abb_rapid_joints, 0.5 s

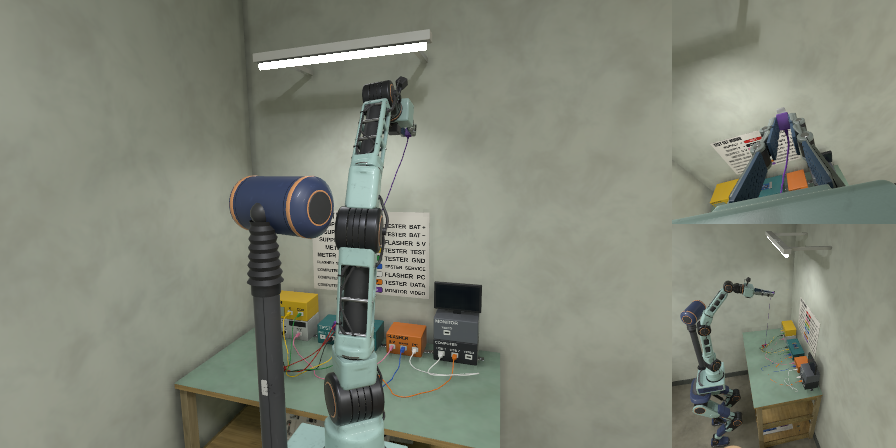R joints -40 -6 -32 46 -12 63 5, 510 -17 1590, 97 -4 -24, -4 -100 0, 19. Torso joints 234. Base. Camera -753 -282 1510, 92 37 -15, 37 -93 -3
MoveAbsJ [-40.3,-6.2,-32.3,46.3,-12.2,62.9,4.8], vmax, fine, tool0;
g_MoveTo 18.9;
Set_torso [234.3];
Set_base [0.0,0.0,0.0];

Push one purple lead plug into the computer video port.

MoveAbsJ [-40.1,-6.5,-32.0,46.7,-12.5,62.2,5.0], vmax, fine, tool0;
g_MoveTo 0.0;
